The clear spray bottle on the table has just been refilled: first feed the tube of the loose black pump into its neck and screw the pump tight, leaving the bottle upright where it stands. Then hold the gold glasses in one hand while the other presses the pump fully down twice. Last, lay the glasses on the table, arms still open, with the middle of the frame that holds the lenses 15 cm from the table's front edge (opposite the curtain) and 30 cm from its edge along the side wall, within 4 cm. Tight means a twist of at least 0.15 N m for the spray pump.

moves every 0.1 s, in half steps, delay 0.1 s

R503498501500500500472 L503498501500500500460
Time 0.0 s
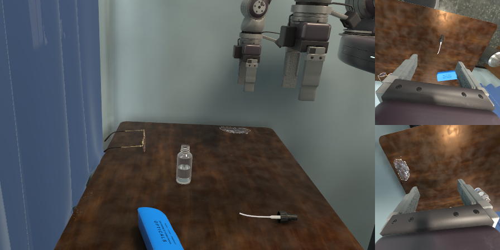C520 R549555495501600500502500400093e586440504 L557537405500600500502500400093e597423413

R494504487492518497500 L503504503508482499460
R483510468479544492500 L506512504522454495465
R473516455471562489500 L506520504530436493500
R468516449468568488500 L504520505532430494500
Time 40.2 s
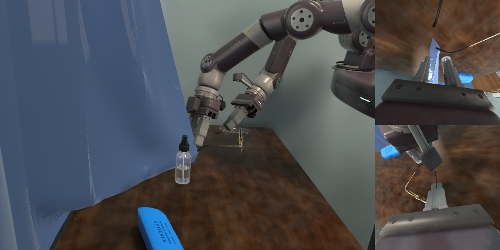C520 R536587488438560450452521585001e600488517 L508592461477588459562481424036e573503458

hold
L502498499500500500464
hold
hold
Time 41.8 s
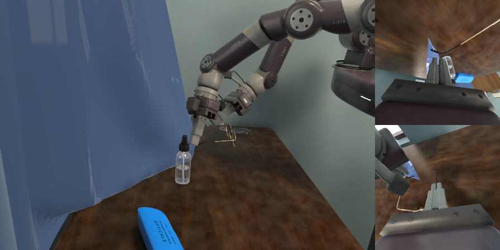C520 R525586500426560470478521595001e598489517 L508592461477588459562481424005e573502458

R509494511
R509496511
hold
hold
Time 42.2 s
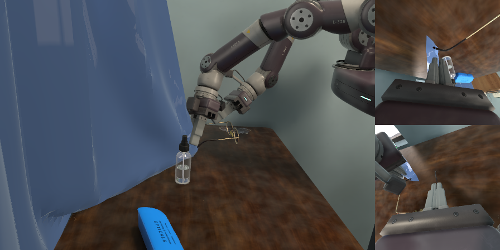C520 R526586502426560470478521595001e598488518 L508592461477588459562481424006e573502458

hold
hold
R502496499
hold
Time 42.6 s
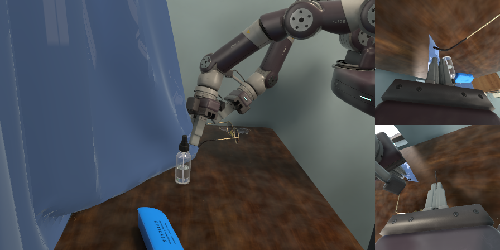C520 R526586502426560470478521595001e598488518 L508592461477588459562481424006e573502458

hold
hold
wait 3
R505492506 L500500496
R509488516 L500504496
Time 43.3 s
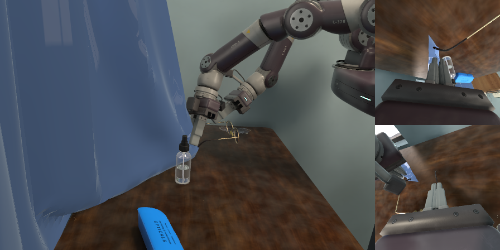C520 R526585503426560470478521595001e599488519 L508592461477588459562481424006e573503458

R510488517 L498504496
R509490516 L498504496
R507490516 L499504494
R508490514 L500504496
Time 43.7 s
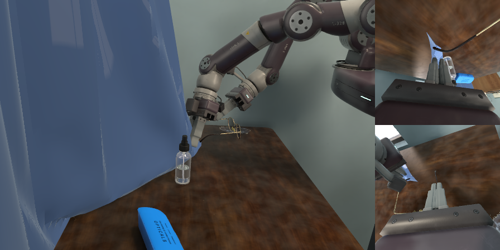C520 R528583506426560470478521595001e600486521 L508593460477588459562481424006e573504458

R506494508 L500502496
hold
R504498500
L500500496
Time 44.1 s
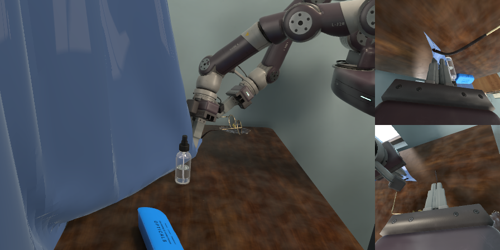C520 R528583507426560470478521595001e600485521 L507594460477588459562481424006e573504458

hold
hold
hold
hold
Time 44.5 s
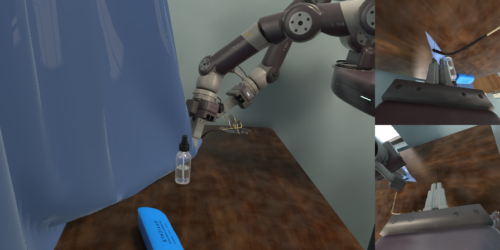C520 R528583507426560470478521595001e600485521 L507594460477588459562481424006e573504458

hold
hold
hold
hold
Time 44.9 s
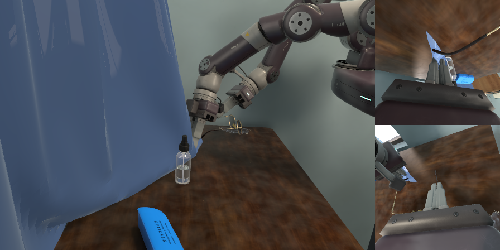C520 R528583507426560470478521595001e600485521 L507594460477588459562481424006e573504458

hold
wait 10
R508496507
R513496514
R514496516
